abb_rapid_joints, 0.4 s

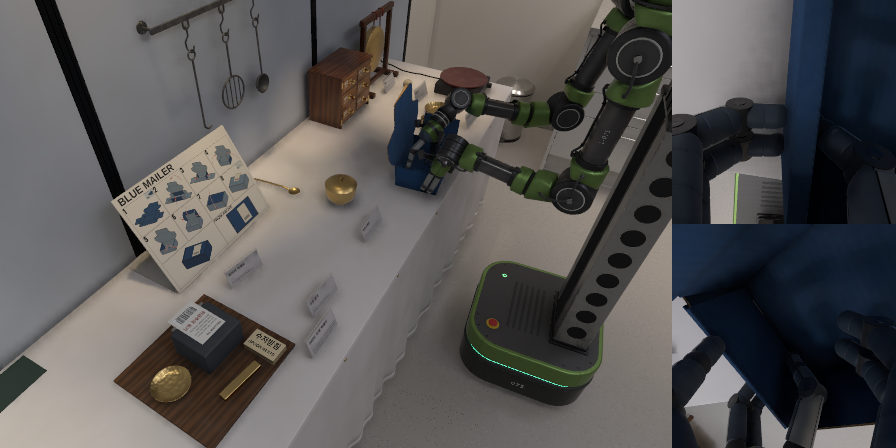R joints -19 6 93 43 -57 127, 545 31 76, 16 27 -95, -45 -84 -31, 86, tips 0 -55 145, 12 48 147, -12 48 147. L joints -10 -4 99 38 -73 90, 498 87 25, 31 0 -95, 1 -100 1, 5, tips 0 16 147, 12 -6 126, -12 -6 126. Torso joints 618. Base. Camera 263 1371 1006, 30 -68 -67, -91 -41 1
T_ROB_R: MoveAbsJ [-18.5,6.0,92.7,42.8,-57.5,127.0], vmax, fine, tool0;
T_ROB_R: g_MoveTo 85.8;
T_ROB_R: Set_thumb [0.0,-55.2,144.7];
T_ROB_R: Set_index [11.5,47.8,146.6];
T_ROB_R: Set_middle [-11.5,47.5,146.6];
T_ROB_L: MoveAbsJ [-10.2,-4.3,99.2,38.1,-73.1,90.0], vmax, fine, tool0;
T_ROB_L: g_MoveTo 4.6;
T_ROB_L: Set_thumb [0.0,16.1,146.9];
T_ROB_L: Set_index [11.5,-5.6,126.2];
T_ROB_L: Set_middle [-11.5,-5.5,126.1];
Set_torso [618.1];
Set_base [0.0,0.0,0.0];

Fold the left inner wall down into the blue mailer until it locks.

T_ROB_R: MoveAbsJ [-19.2,6.9,87.7,39.6,-57.0,127.6], vmax, fine, tool0;
T_ROB_R: g_MoveTo 73.0;
T_ROB_R: Set_thumb [0.0,-29.5,146.6];
T_ROB_R: Set_index [11.5,48.0,146.7];
T_ROB_R: Set_middle [-11.5,47.2,146.5];
T_ROB_L: MoveAbsJ [-10.3,-4.2,99.4,37.8,-73.3,90.3], vmax, fine, tool0;
T_ROB_L: g_MoveTo 0.0;
T_ROB_L: Set_thumb [0.0,-0.7,140.0];
T_ROB_L: Set_index [11.5,0.7,122.4];
T_ROB_L: Set_middle [-11.5,0.5,123.1];
Set_torso [616.6];
Set_base [0.0,-0.1,0.0];
